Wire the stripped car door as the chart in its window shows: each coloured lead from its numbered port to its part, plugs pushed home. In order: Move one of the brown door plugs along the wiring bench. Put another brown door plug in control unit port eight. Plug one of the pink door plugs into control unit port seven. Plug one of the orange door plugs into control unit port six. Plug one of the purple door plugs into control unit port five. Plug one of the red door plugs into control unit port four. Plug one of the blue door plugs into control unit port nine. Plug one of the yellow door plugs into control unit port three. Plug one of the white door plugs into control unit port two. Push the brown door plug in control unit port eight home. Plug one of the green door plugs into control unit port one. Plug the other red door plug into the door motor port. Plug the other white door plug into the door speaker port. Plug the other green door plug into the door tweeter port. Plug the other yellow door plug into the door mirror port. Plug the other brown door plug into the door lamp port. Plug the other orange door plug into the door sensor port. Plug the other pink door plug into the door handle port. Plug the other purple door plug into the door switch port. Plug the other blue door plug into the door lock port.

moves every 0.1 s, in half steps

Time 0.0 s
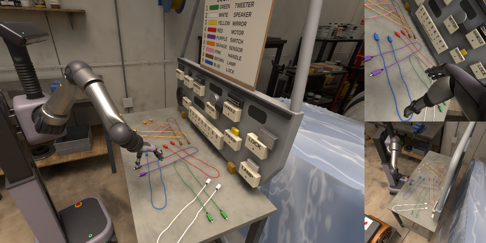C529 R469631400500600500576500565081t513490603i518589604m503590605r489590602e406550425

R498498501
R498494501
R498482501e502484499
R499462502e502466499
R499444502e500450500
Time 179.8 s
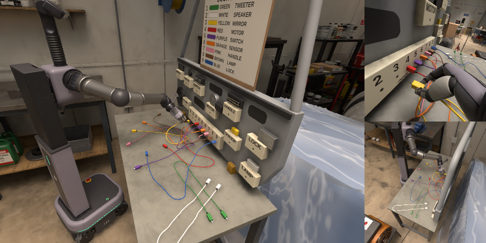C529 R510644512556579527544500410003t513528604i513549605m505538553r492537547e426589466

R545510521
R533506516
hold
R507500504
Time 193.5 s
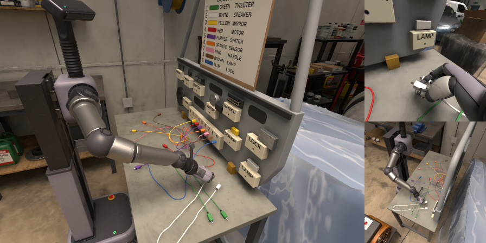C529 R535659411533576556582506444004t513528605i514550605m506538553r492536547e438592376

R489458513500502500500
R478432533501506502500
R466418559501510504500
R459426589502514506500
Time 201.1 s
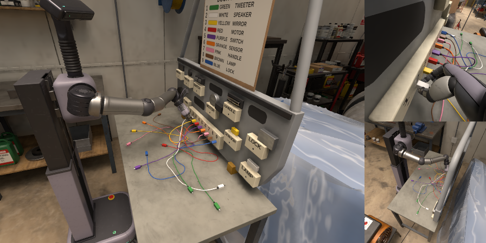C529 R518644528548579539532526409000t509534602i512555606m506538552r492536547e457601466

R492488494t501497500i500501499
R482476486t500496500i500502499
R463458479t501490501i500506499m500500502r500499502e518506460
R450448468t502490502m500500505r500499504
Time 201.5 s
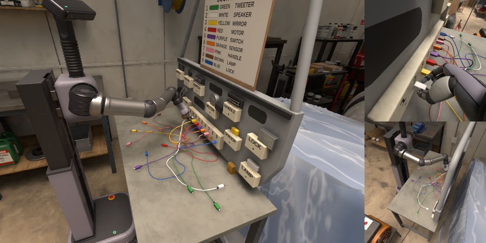C529 R515641527548579539532526409008t509528603i512559605m506538553r492535548e459602462

R441448456499500498500t502492502i500502500r500498505
R450458437497500497500t502495501i500499500m500500505r500499505
R472470416493500496500m500499504r500499504
R499482401490498494500m500499504r500500503
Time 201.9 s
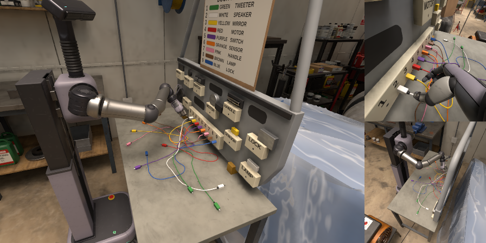C529 R507634517549578538533524409017t512520604i512561605m506538559r492534554e463603450

R521490391488498493500t501499500
R535496383487498491500i500499500e510502398
R543498375485498490500m500500501
R546500370485498490500
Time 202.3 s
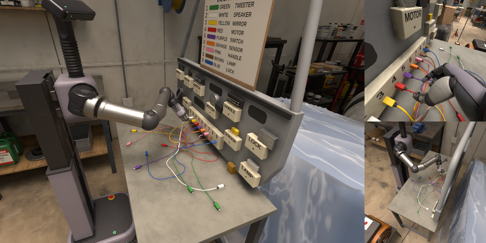C529 R512633498553578534535516408017t513519604i512560605m506537562r492534555e465603433

R546500370485496490500
R545500374487496489500
R543498381487496489500e480490402
R546502393489498490500
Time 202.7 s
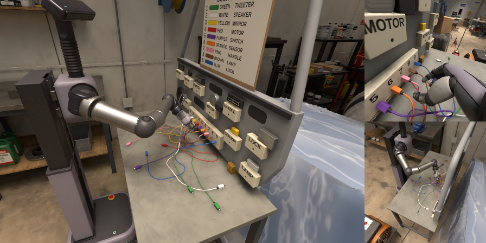C529 R521633476557577529538506408017t513519604i512560605m506537562r492534555e464600415

R549508413490498492500
R557516443492498494500
R560524478
R559526503
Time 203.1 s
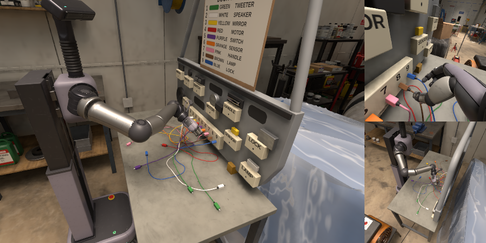C529 R530635464559576526539501408017t513519604i512560605m506537562r492534555e462600408

R550528516
R538526517
R526524512
R517522508
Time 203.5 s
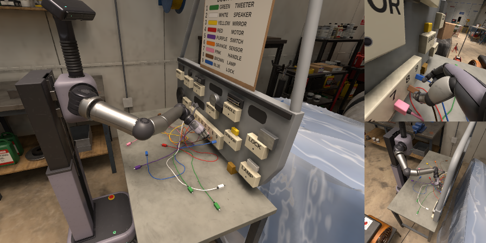C529 R538640467559576525539500408017t513519604i512560605m506537562r492534555e463601414

R512522507
R510520506
R506516507
R503510505
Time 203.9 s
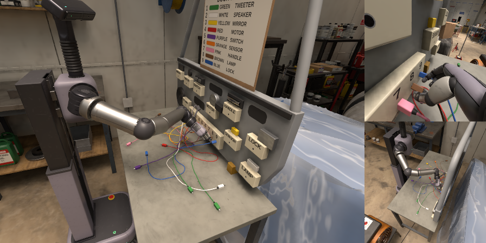C529 R540644467559576526539500408017t513519604i512560605m506537562r492534555e463602416

hold
hold
hold
Rt500504500i500497500
Ri500496500
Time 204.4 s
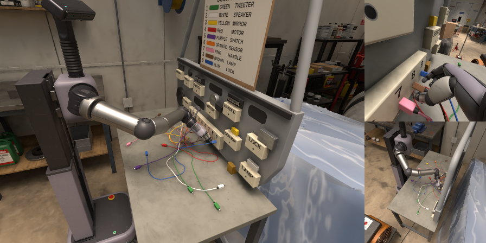C529 R540645468559576526539500408014t513521604i512559605m506537562r492534555e463602417

Rt500504500i500496500
Rt500504500i500496500
Rt500501500i501496500
Rt500498500i501496500
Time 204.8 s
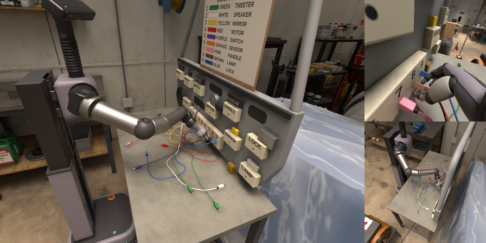C529 R540645468559576526539500408010t513523604i513554605m506537562r492534555e463602417

Rt500498500i501496500
Ri500496500
Ri500496500
Ri500496500
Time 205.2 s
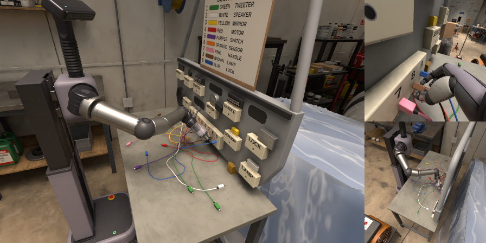C529 R540645468559576526539500408009t513521604i513550606m506537562r492534555e463602416

Rt500504499i500497499
Rt501510498i501492497m500500498r500500498
Rm500500497
Ri501492497r500500497
Rt500509498m500500497
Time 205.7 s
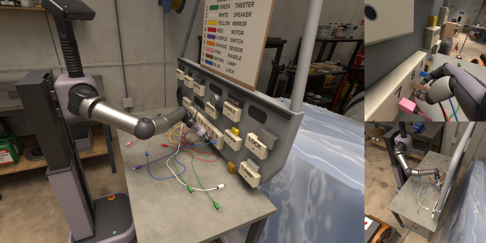C529 R540645468559576526539500408006t513524604i513548605m506537559r492534552e463602417

Ri501491497r500500498
Rm500500497r500500498
Rt501510498r500500498
Rm500500497r500500498
R501498502t502516495i503484494r500501498
R503498505t503524491i505477489m500500498
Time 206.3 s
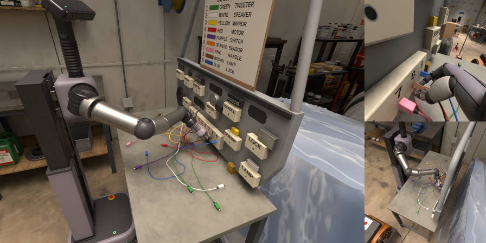C529 R540645468559576526539500408005t513525604i514548605m506537555r492534549e464602417

R508498508t503525490i505476488m500501498r500501498
R511500511t503528488i505474486
R514500513t504531486i506471483r500501499
R517500516t506533484i507468480
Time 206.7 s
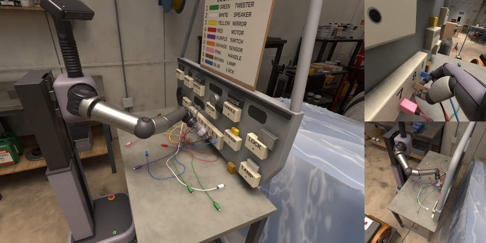C529 R541644468559577525539500408004t510526604i513548605m506538553r492535547e464602418

R517500516t508534482i508466478
Rt508533483i507468479
Rt508531485i507469481
Rt507528487i507470482
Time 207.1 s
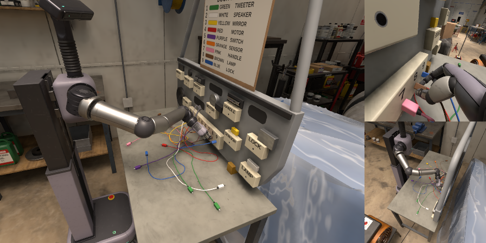C529 R541644469559577525539500408003t511527603i513549605m506538553r492536547e464602419

Rt505527487i506471483
Rt505526488i506472484
Rt504522491i505475487
hold
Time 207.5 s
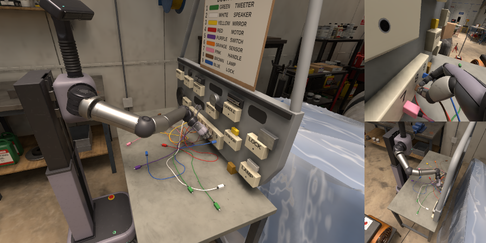C529 R542643469560576525539500408000t511532603i514545605m506538553r492536547e464602419

R502508508t504518492i504479489m500500501
R496506501t503505498i502494496m500498503r500499503e496510491
R491500498t502491501i499509500m499499505r500500506
R487492497t501487502i498514501m499500505r500500506
